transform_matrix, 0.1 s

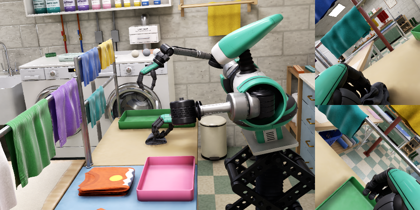R 527 -319 209, 8 2 -100, 98 18 8, 31, tips 15 24 124, 21 70 125, 4 70 126, -13 70 122, -28 72 110. L 470 -75 41, 52 2 -85, -85 -4 -52, 24, tips 15 -27 124, 21 -66 127, 3 -67 126, -13 -67 123, -29 -69 110. Base. Camera 369 1550 675, 6 -96 -29, -100 -4 -8
right matrix: -0.182 0.980 0.078 0.527 0.983 0.180 0.022 -0.319 0.008 0.081 -0.997 0.209; gripper: 0.031; thumb: 0.015 0.024 0.124; index: 0.021 0.070 0.125; middle: 0.004 0.070 0.126; ring: -0.013 0.070 0.122; little: -0.028 0.072 0.110
left matrix: 0.048 -0.851 0.523 0.470 -0.999 -0.042 0.024 -0.075 0.002 -0.523 -0.852 0.041; gripper: 0.024; thumb: 0.015 -0.027 0.124; index: 0.021 -0.066 0.127; middle: 0.003 -0.067 0.126; ring: -0.013 -0.067 0.123; little: -0.029 -0.069 0.110
base: 0.000 0.000 0.000

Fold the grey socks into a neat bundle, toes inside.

right index: 0.021 0.070 0.126; middle: 0.004 0.070 0.125; little: -0.028 0.071 0.109
left matrix: 0.049 -0.879 0.474 0.470 -0.999 -0.043 0.022 -0.074 0.001 -0.474 -0.880 0.043; gripper: 0.041; thumb: 0.015 -0.019 0.124; index: 0.021 -0.074 0.126; middle: 0.004 -0.075 0.126; ring: -0.013 -0.074 0.122; little: -0.027 -0.077 0.109
